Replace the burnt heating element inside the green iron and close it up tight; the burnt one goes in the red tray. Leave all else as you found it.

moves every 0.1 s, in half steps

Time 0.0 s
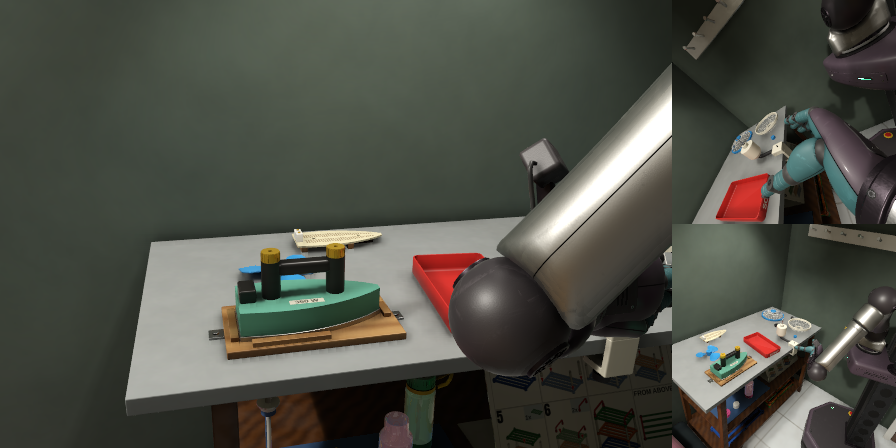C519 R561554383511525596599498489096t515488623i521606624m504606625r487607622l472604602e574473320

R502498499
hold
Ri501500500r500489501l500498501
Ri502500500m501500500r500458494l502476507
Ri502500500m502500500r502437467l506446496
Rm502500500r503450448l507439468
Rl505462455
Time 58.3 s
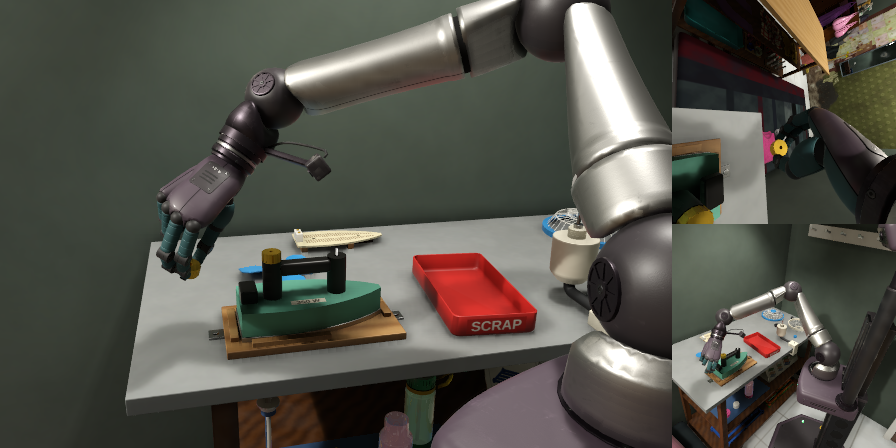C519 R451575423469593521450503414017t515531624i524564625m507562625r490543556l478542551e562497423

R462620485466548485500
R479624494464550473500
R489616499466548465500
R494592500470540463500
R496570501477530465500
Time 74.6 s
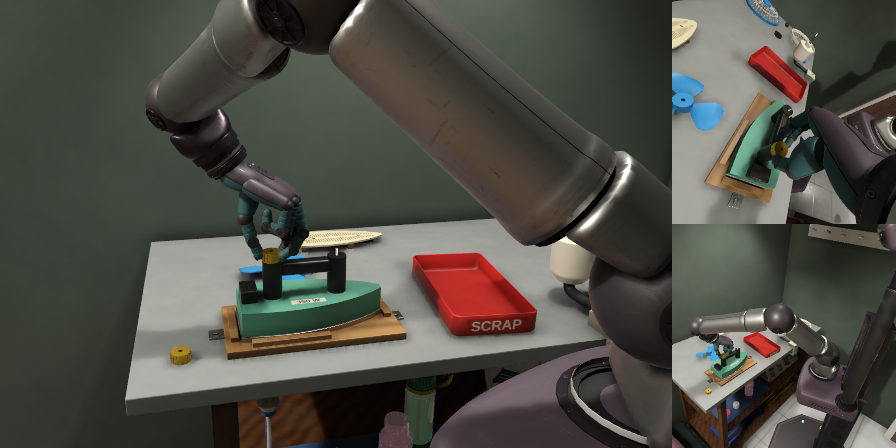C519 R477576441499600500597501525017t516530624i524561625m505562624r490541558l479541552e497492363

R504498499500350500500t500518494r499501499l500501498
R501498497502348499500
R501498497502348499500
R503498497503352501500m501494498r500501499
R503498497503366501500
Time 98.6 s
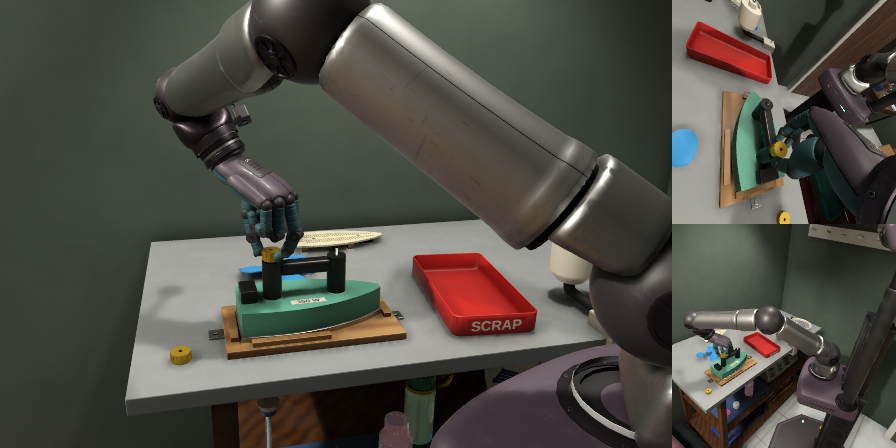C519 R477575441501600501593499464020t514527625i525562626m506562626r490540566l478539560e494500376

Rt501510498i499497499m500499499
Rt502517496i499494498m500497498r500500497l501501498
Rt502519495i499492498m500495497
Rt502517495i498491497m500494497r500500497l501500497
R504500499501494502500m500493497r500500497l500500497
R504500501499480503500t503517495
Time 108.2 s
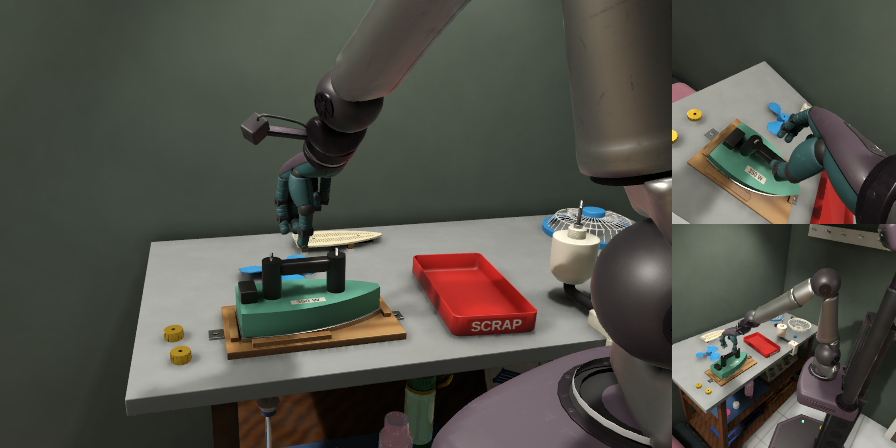C519 R486570444496600504464495593036t515521625i524572625m506572625r490540566l479539560e534465355

R516506505491526490500e462514487
hold
hold
R504500499500502500500
hold
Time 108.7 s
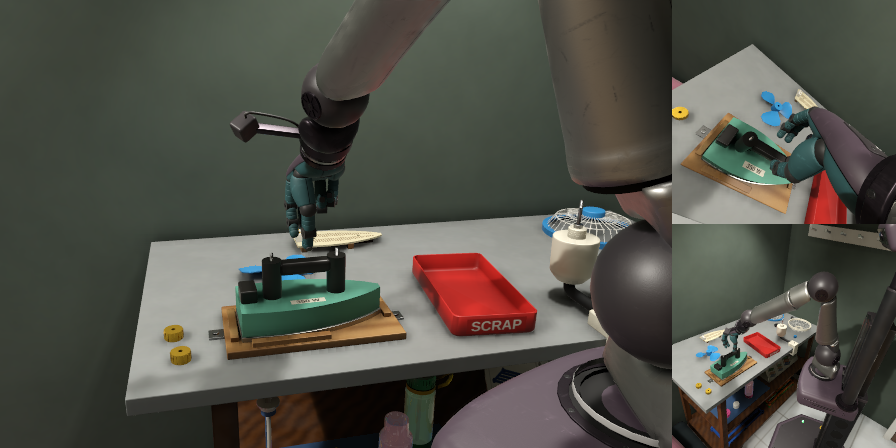C519 R488571444500600500475500597036t515521625i524572625m506572625r490540566l479539560e529467354

hold
hold
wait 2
R503514501500498500500
R503530501
R503546503
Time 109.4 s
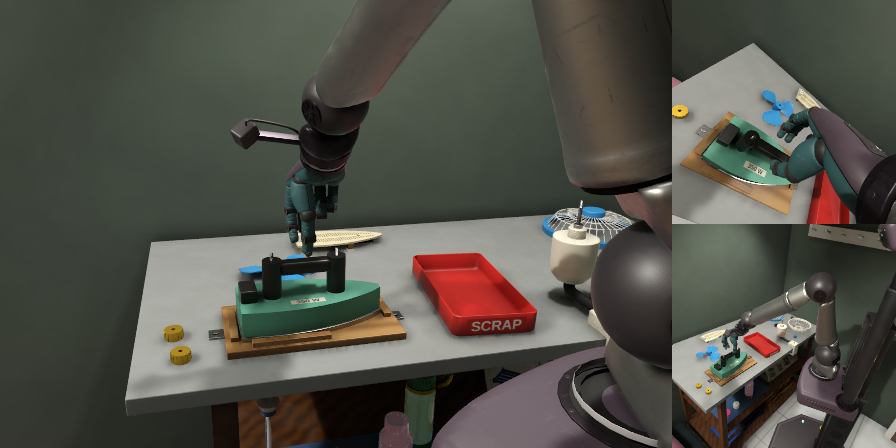C519 R488574444500600500475500597036t515521625i524572625m506572625r490540566l479539560e528468355

R503552501t500506500i500495500m500495500
R504548501
R504538499t500506500i500495500m500495500
R502522499t500505500i500495500m500495500
R502510499t500505500i500495500m500495500
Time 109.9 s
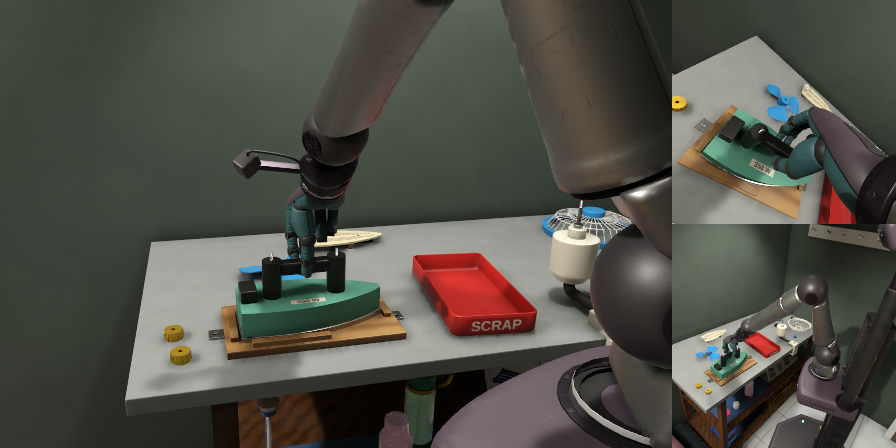C519 R488582445500600500475500597021t515529625i524565626m506565625r490540566l479539560e523470358

Rt500505500i500494500m500495500
Rt500501500i499499500m500499500
Rt501510496i499495498m500496498r500500499l500500499
Rt502520493i498491497m499492497r500500497l500500497
Rt503526490i498487496m499489495l501500497
Rr500500497
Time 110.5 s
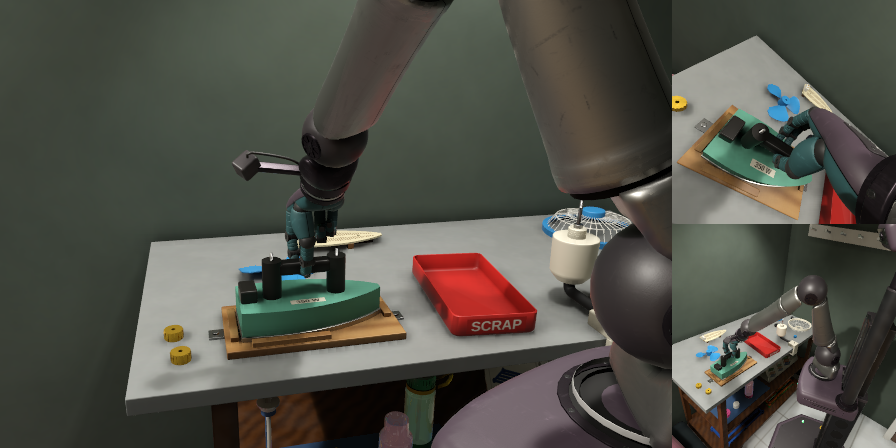C519 R488582445500600500475500597017t515531624i524563625m506563625r490540564l479539557e523470358

Ri498487496m500489495r500500497l501501497
Rr500500497
R504490499r500500497l500500498
R504474499r500500497l500500498
R504452501
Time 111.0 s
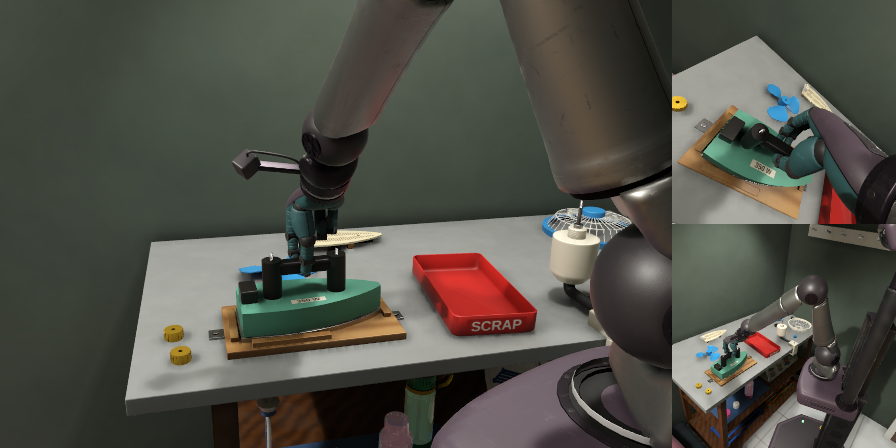C519 R488581444500600500475500597016t515531624i524563626m507563625r491540559l479539554e523470358

R503430501
R503416501r499501498l500501499
R502410499
R504408499
R504408501t502525491r500502499l500501499
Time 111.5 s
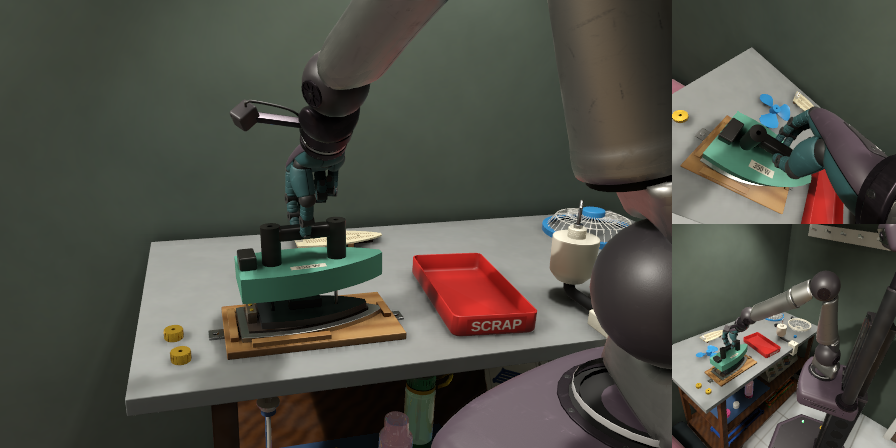C519 R488566445500600500475500597016t515531624i524563626m507563625r490540557l479541552e533466353

R508414504
R512428511
R525448526
R541470546
R559484569
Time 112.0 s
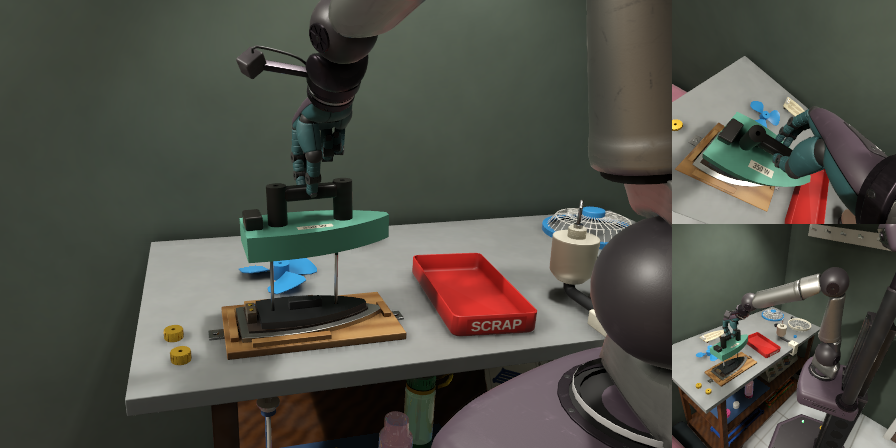C519 R491553448500600500475500597016t515532624i524563626m507563625r490542556l478541551e540463352

R576494589
R588498602
R595498609
R597498610
R597498610
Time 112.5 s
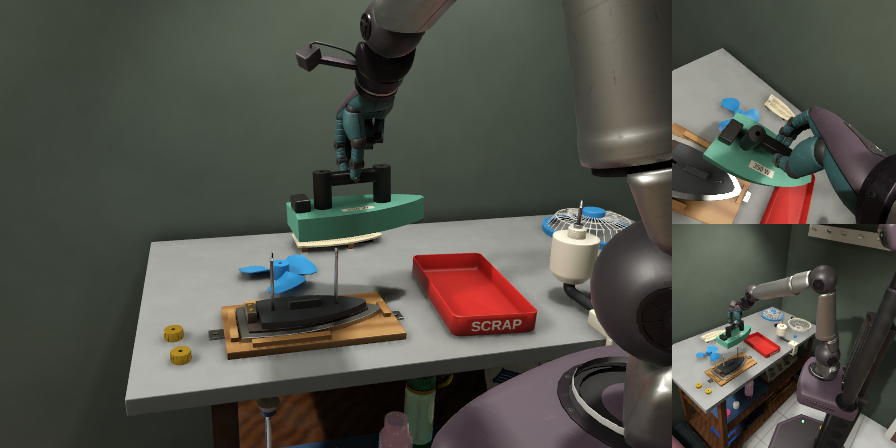C519 R507552468500600500475500597016t515532624i524563626m507563625r490542556l478541551e540465364

R597498610
R597498610
R597498610
R597498610
R597498610e515538596
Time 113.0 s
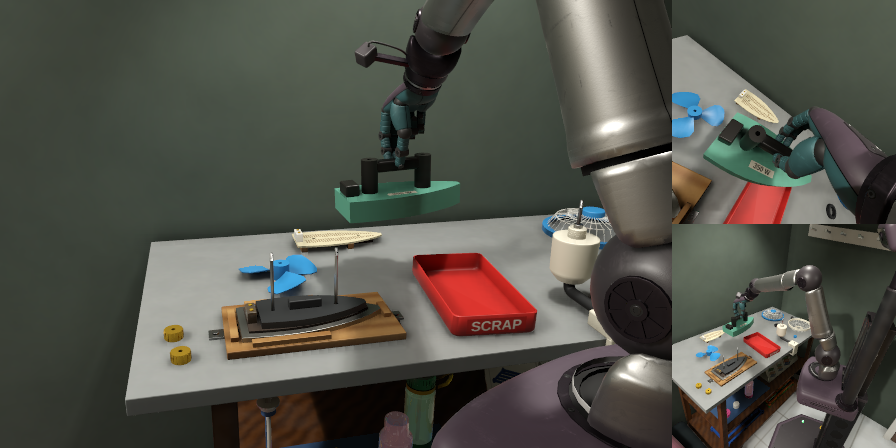C519 R526552491500600500475500597016t515532624i524563626m507563625r490542556l478541551e541469382

R597498610e518544599
R595500609e523550600
R595506609e532556601
R588522600e535560598
R577546585
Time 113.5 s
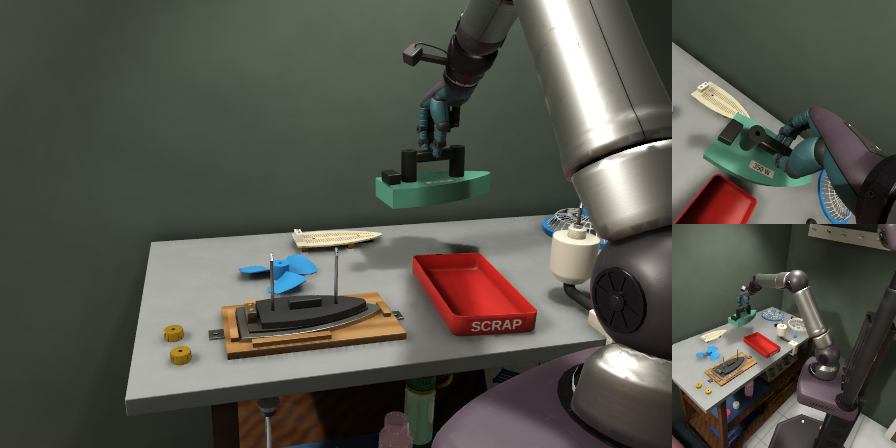C519 R544553511500600500475500597016t515532624i524563626m507563625r490542556l478541551e546479403

R558578564
R538606541
R521620521500500500500
R509620508
R504604499
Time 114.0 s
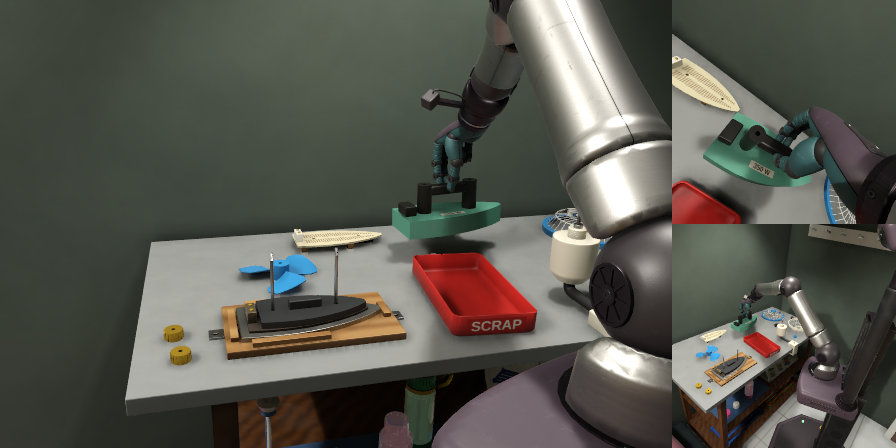C519 R553574523500600499474501597016t515532624i524563626m507563625r490542556l478541551e551490416

R501582496
R501558496
R499538498
R499526498t501512496i499493498m499494498
R501520497t500501500i500501500m500500501
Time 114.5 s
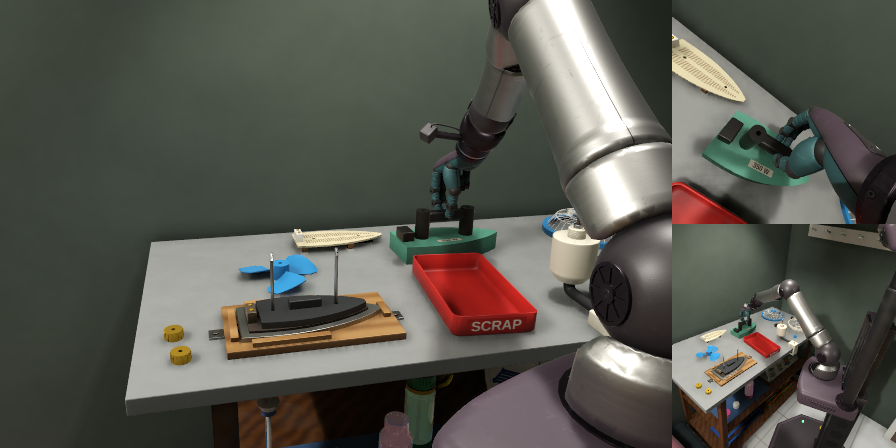C519 R553585523500600500475500597017t515531624i523563626m507563624r490542556l478541551e553494419

Rt500498500i500503500m500503500
R501514496t500497500i500505500m500504500
Rt500492500i500508500m500509500r500499502l500499501
Rm500507500r500497503l500499504
Rt500495500i500503500m500503500r500499506l500499503
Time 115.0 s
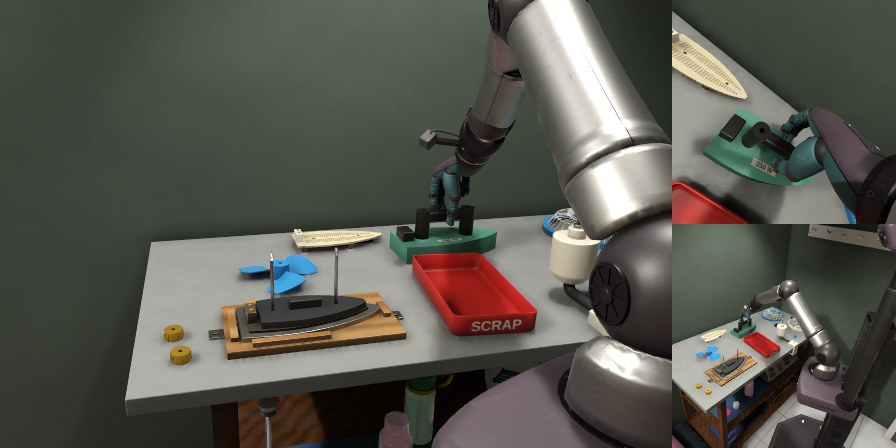C519 R554588523500600500475500597033t515524624i524571626m507571625r490541558l478541553e553495420

Rr500500504l501499505
Rr500499503l501499504
Rr500500502l501499504
Rr500500502l500500502
R499498496r500500502
Rr500500502l500500501
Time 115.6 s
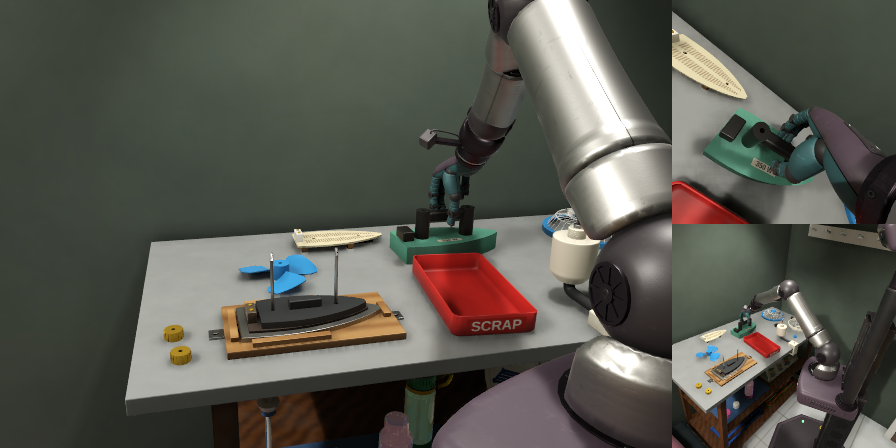C519 R553588522500600500475500597034t515522624i524571626m507571625r490540565l479539559e553494420

hold
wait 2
R499482498
R499462498t500504500i500496500m500496500
R496434493504500501500t501507499i500496499m500498499l500500499e488472474
R491414486511500501500t500504500i500497500m500497500l501500500e487456460
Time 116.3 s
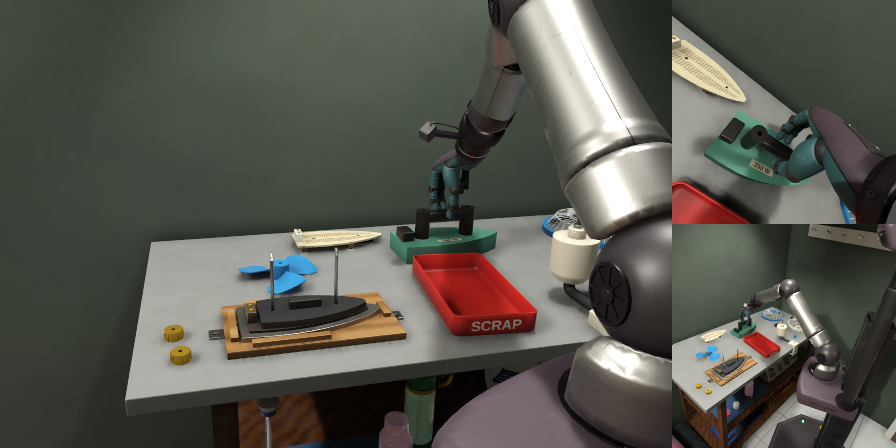C519 R553583522500600500475500597028t515525624i524568625m507569625r490540566l479539560e552492418

R477412467515500500500t501507498i500496499m500497499l500500499
R460420445516500499500t500499500i500499500m500499501l500500501
R440446422517500501500t500507498i500496499m500497499r500500499l500500499
R423468402517500501500t499497501i500502500m500501501r500500501l500500501
R414486391515500502500
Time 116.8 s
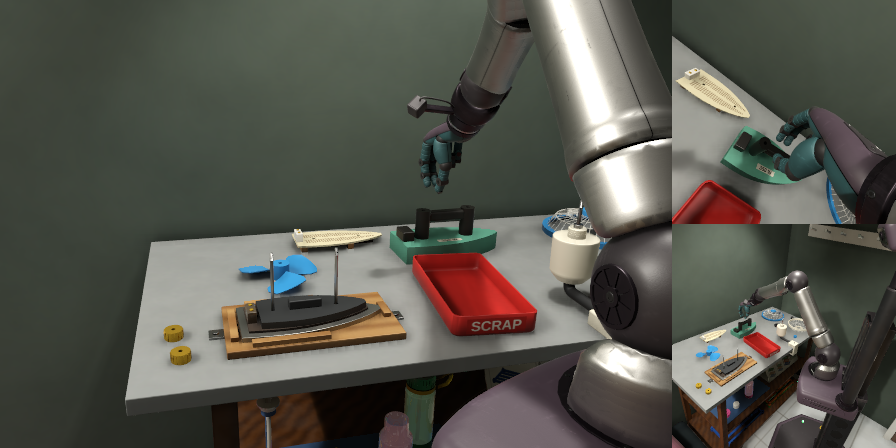C519 R544569512500599511475489596019t515531623i524565625m507566624r490540565l479539559e550479403

R412494387513500502500r500500501
R410498386
R410500388
R410500388501498502500
R410500388
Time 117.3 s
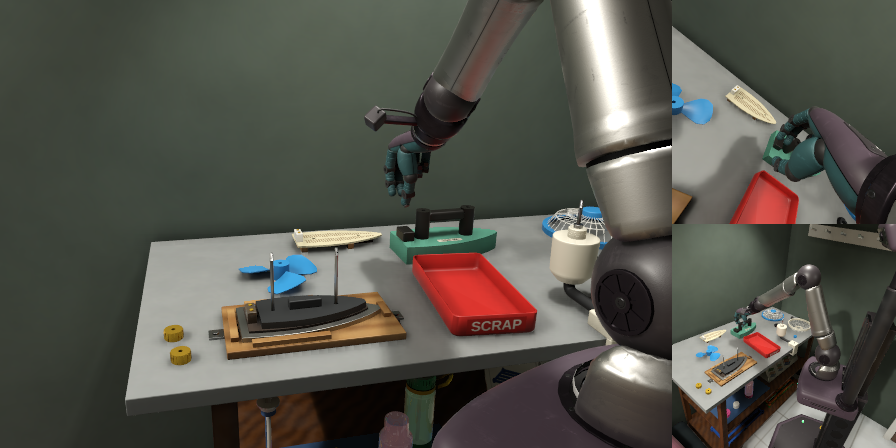C519 R526569489499598518475483595026t515527624i524568625m507567625r490540566l478539560e546469385

R413500389499500503500
R414500391499500503500
R417500396
R418500398499500503500
R418500400496500501500e432508402
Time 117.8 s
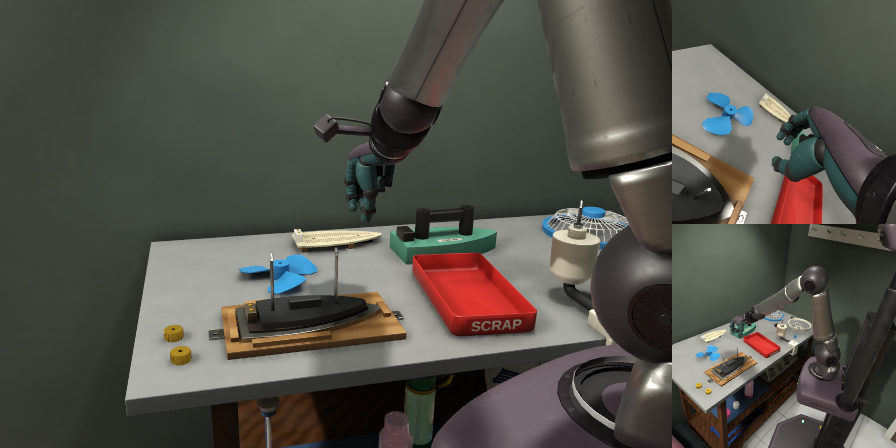C519 R508569468497598517475483595026t515527624i524568625m507567625r490540566l478539560e534467367

R420498404494500500500
R423500407491500497500
R426508412488500495500
R434524424487500492500
R451546442486500490500
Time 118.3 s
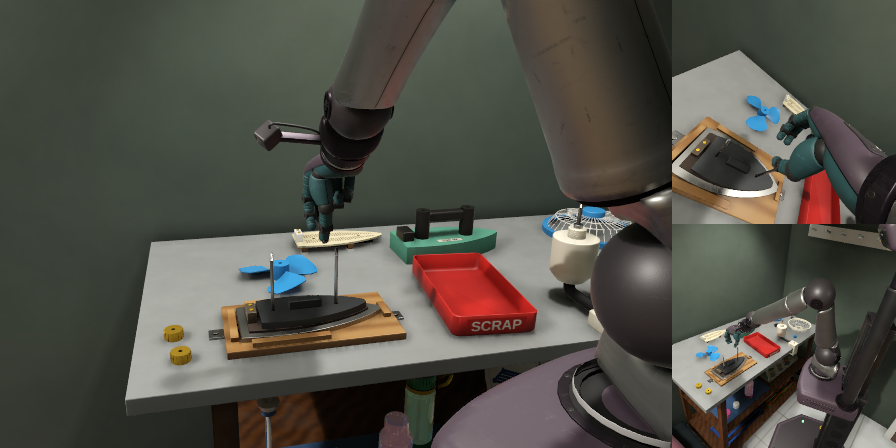C519 R492571449499599511475489596026t515527624i524568625m507567625r490540566l478539560e520471348

R468562464486500488500
R484562482486500490500
R496548493489500491500
R499528498
hold
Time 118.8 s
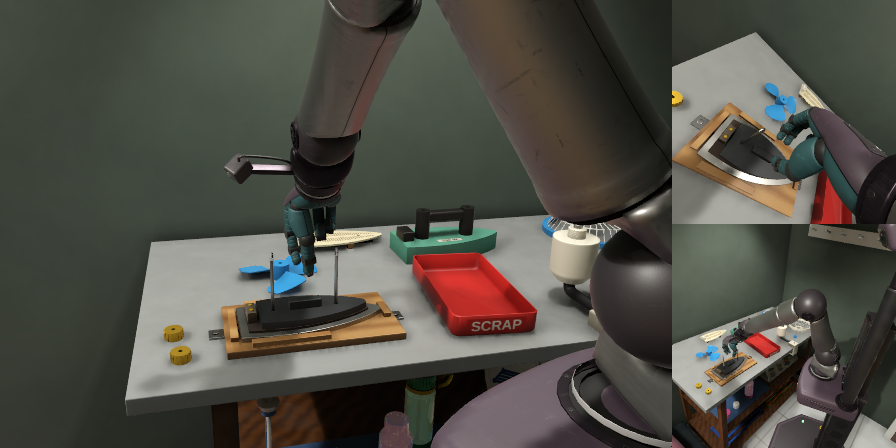C519 R488581444507600503475499597026t515527624i524568625m507567625r490540566l478539560e511477348

hold
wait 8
R504498501
hold
hold
hold
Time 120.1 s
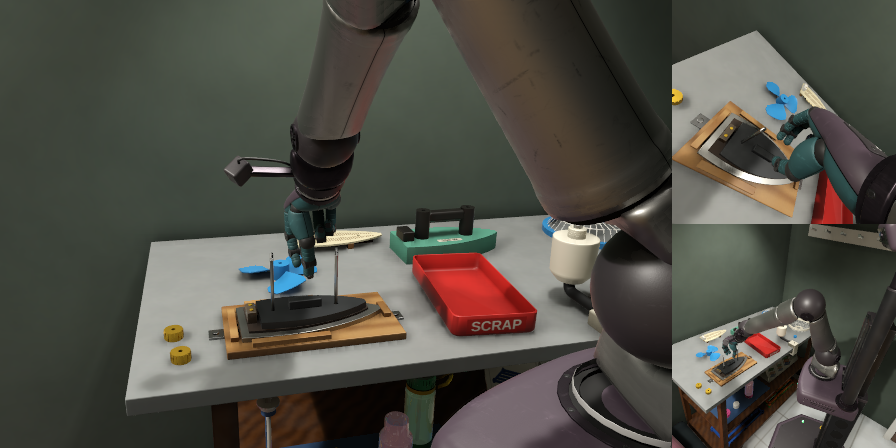C519 R488582444507600502475500597026t515527624i524568625m507567625r490540566l478539560e511478348

R504516499
R504534499500502500500
R504556499
R504564499t500505500i500497500m500495500
R504558499
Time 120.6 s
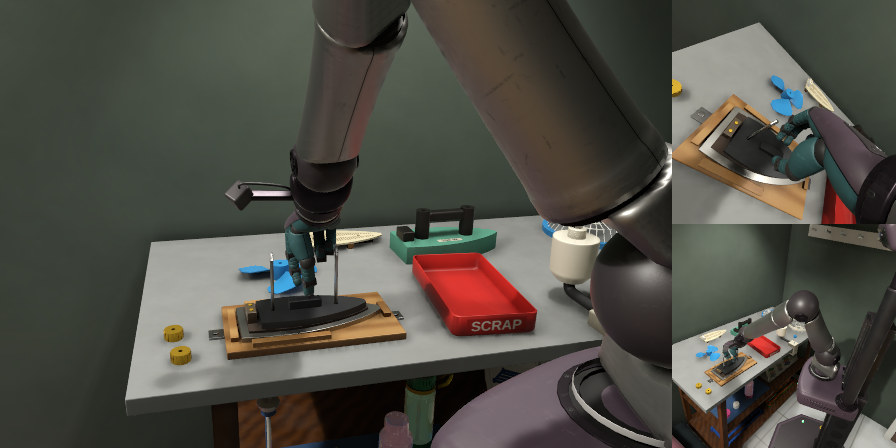C519 R488591444507600502475500597022t515529624i524566625m507565626r490540566l478539560e508479352

R504544499i500497501m500495500
R502526499t500504500i500497500m500495499
Ri500496500m500495500
R502504499t500503500i500495500m500495500
Rt500499500i500496500m500501500
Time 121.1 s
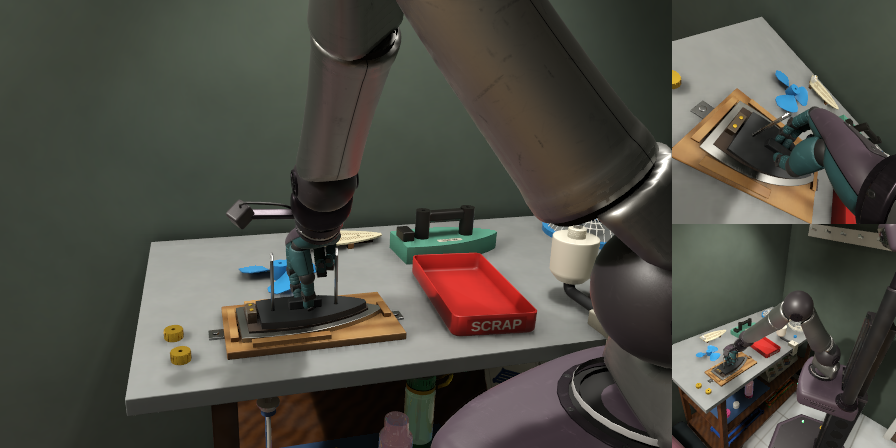C519 R488595444507600502475500597012t515533624i524561626m507560626r490540566l479539560e507481356

Ri500495500
Rt500501500i500499500m500498499
R504500499t501510497i499496498m499493498r500500499l500500498
Rt502519494i498492497m499489496r500500497l501500497
Rt503524490i498488495m499487494
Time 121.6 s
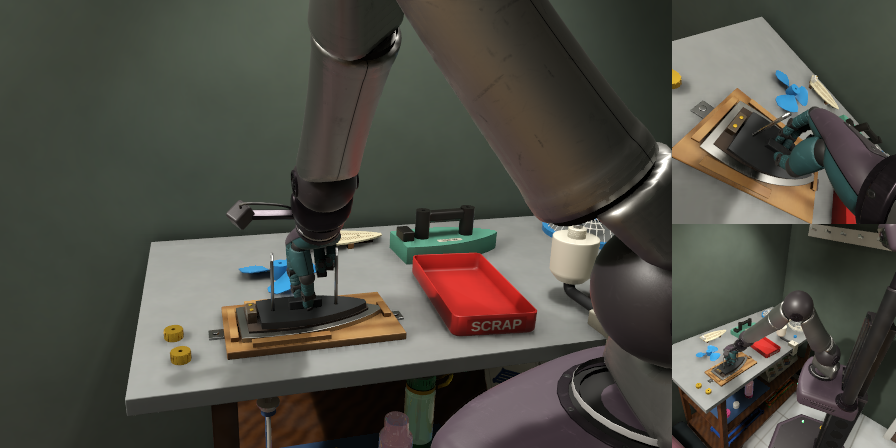C519 R488595444507600502475500597009t515535624i523559625m506559625r490540564l479539558e507481356

Rt503523491r500500497l501501497
R504492499r500500497
R502476499i498489496r500500497l500500498
R502452499r500500497l500500498
R503428501
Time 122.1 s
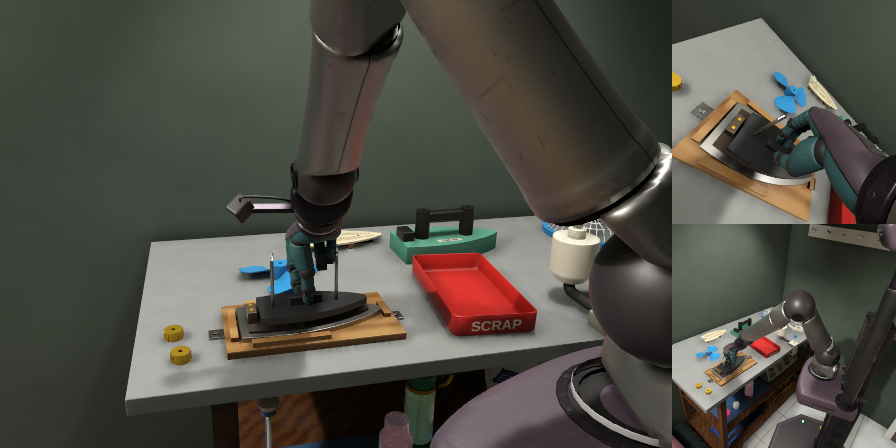C519 R489592444507600502475500597009t515535624i523559625m506558625r490540560l479540554e507480355

R503412501t502522491r500500497l500501498
R503404501
R503402501r500501498l500501498
R502402499
R506412505
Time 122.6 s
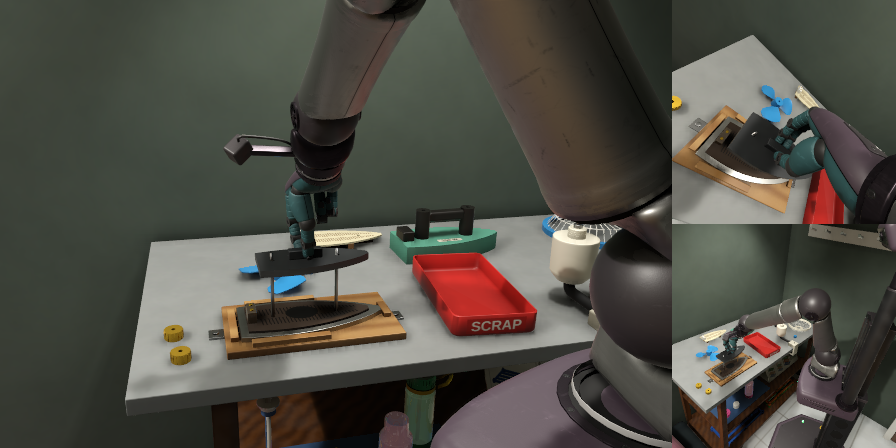C519 R489574444507600502475500597009t515535624i523559625m506558625r491541557l479541552e513476345

R509426514r499501499l500501499
R519448534
R531470558
R545486582r500502499
R556494604
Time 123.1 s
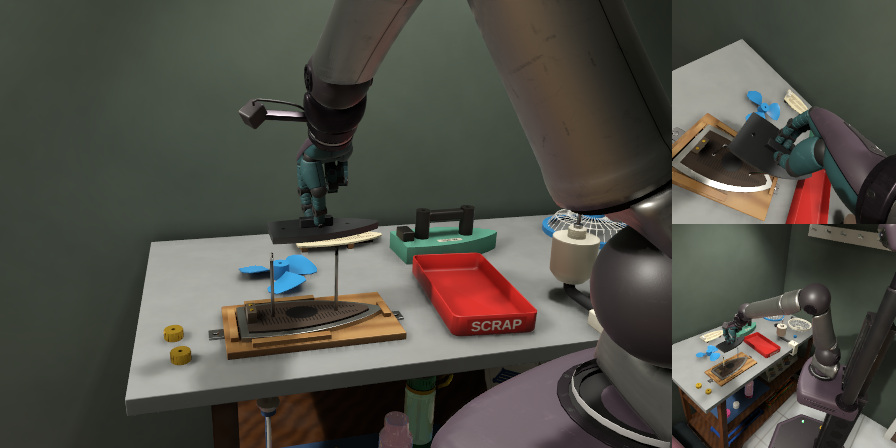C519 R493566454507600502475500597009t515535624i523559625m506558625r490542556l478542551e516474349

R562498619
R564504625501500502500e507512617
R560520618
R552546601
R540576575
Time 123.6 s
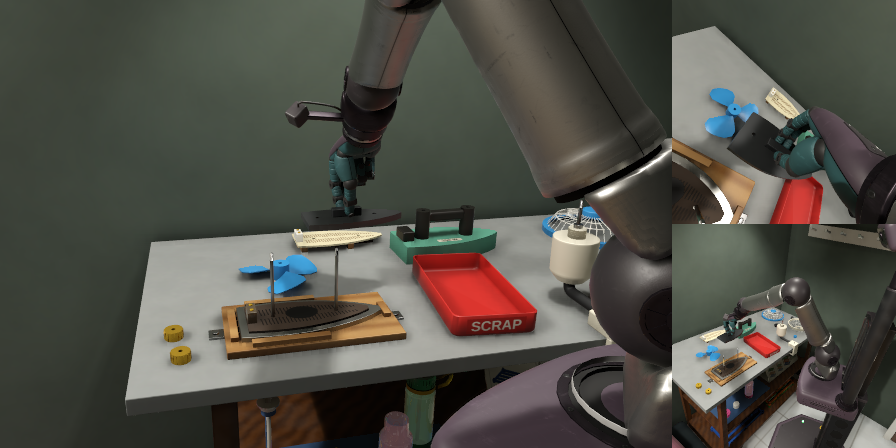C519 R505571478507600501475500597009t515535624i523559625m506558625r490543556l478542551e518476372

R527604546
R515618522
R507620508
R504602501
R501578497
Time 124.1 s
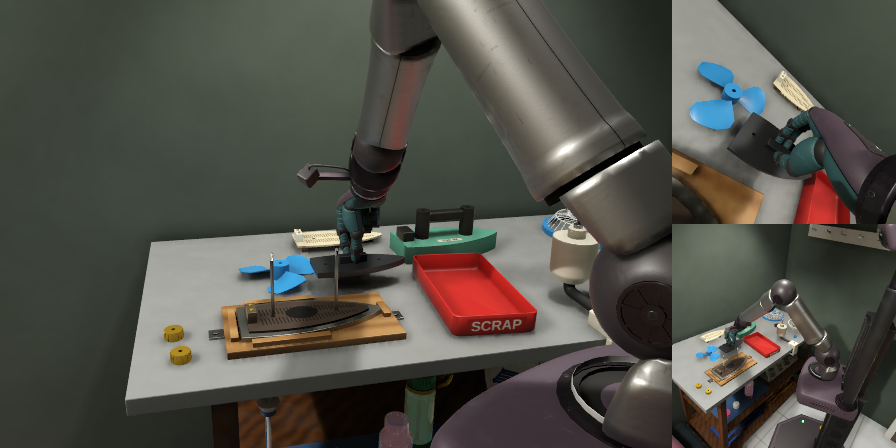C519 R507595483507600502475500597009t515535624i523559625m506558625r490543556l478542551e519483389

R501554497t501522492
R501536497
R501524497t500511496i499495498m499494497
R501514497t501500500i500501500m500499500
Rt500498500i500502500m500502500
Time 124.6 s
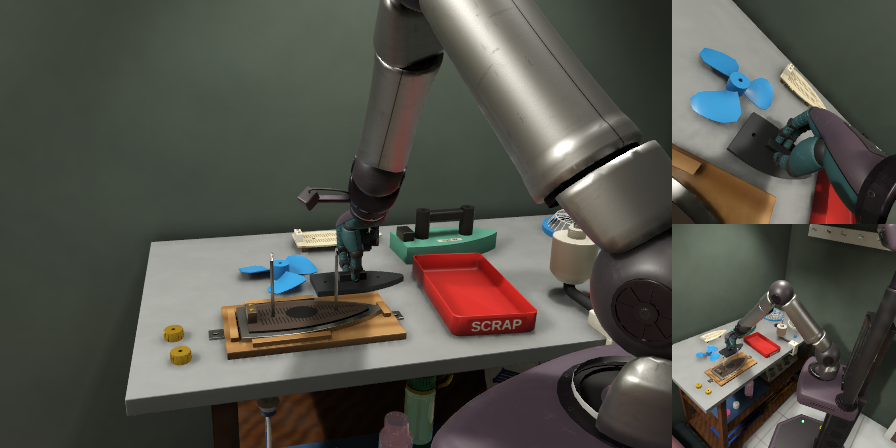C519 R507601482507600502475499597011t515533624i523560625m506559625r490543556l478542551e521485395

Rt500496500i500504500m500504500
Rt500494500i500507500m500508500r500499502l500499501
Rt500493500i500508500m500507500r500497503l501498505
Rt500493500i500508500m500504500r500498506l500499503
Rt500494500i501506501r500499504l500498505
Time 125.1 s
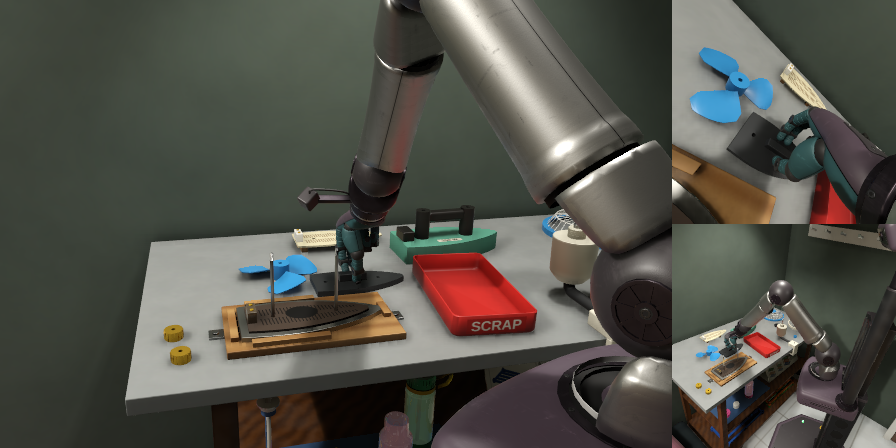C519 R507601483506600502475499597026t515527624i523568625m506567625r490540560l478540555e521485395

R501500497l500499504
R501488497t500499501i501501501r500500505l501499504
R501470497501502502500t501510499i500498500m500496499r500500503l501500502
R500440494512508505500t502520495i499492498m500491497r500501500l501500498
R498416488526518509500t502525492i498489497m500488496r500500497
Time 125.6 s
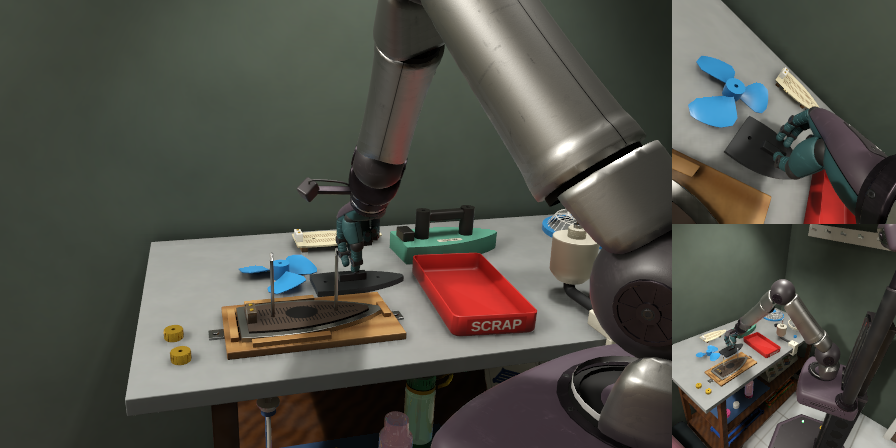C519 R507596482505600505478496597009t516538621i523564624m506561623r490541564l479539558e521484393

R492408480535528512500t499494501i500500501m500503501r500500502l500500501
R485412473536536514500i501504502r500500502l500500502
R482420468536542514500t499484505r500500502
R474428462532544515500r500500501l500500501
R465434456529542518500
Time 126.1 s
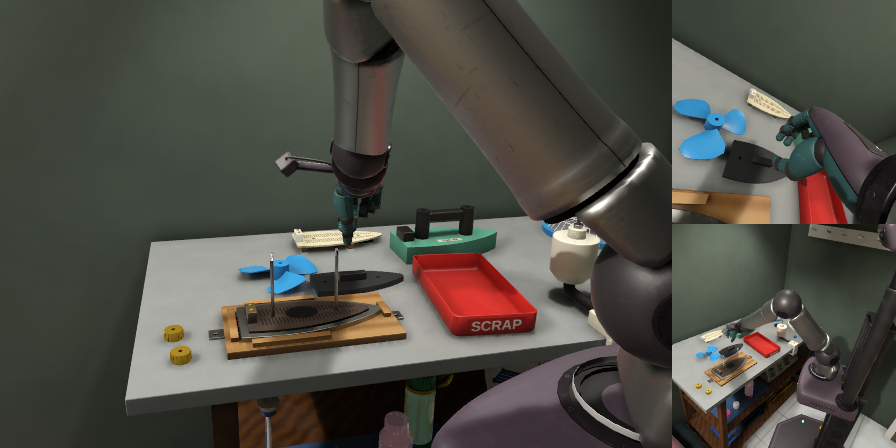C519 R504580477501596527505473596023t515528624i524566626m506566625r490540565l479539559e506484369

R455436451527540521500
R447444443521540521500e367714323
R436454436512542519500e404716346
R432464429505546517500e442696382
R427476420502554518500
